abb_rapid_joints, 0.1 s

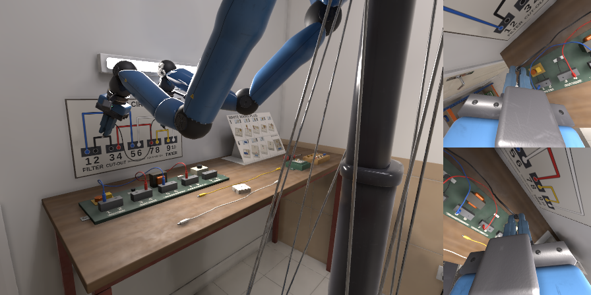R joints -28 36 81 -20 -102 -30, 646 -8 263, 35 -19 -92, 70 -60 39, 9. L joints -1 25 96 -7 -91 -60, 672 235 253, 49 12 -87, -73 -48 -48, 9. Torso joints 827. Base. Camera -152 674 384, 57 -79 -22, -81 -59 1
T_ROB_R: MoveAbsJ [-27.5,35.9,81.2,-19.8,-102.4,-29.6], vmax, fine, tool0;
T_ROB_R: g_MoveTo 9.3;
T_ROB_L: MoveAbsJ [-0.7,24.8,96.3,-7.2,-91.4,-60.5], vmax, fine, tool0;
T_ROB_L: g_MoveTo 9.3;
Set_torso [827.2];
Set_base [0.0,0.0,0.0];

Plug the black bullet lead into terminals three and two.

T_ROB_R: MoveAbsJ [-27.7,35.5,82.3,-20.0,-102.9,-29.7], vmax, fine, tool0;
T_ROB_R: g_MoveTo 0.0;
T_ROB_L: MoveAbsJ [-0.8,24.4,97.2,-7.2,-91.9,-60.5], vmax, fine, tool0;
T_ROB_L: g_MoveTo 0.2;
Set_base [0.7,0.1,0.0];
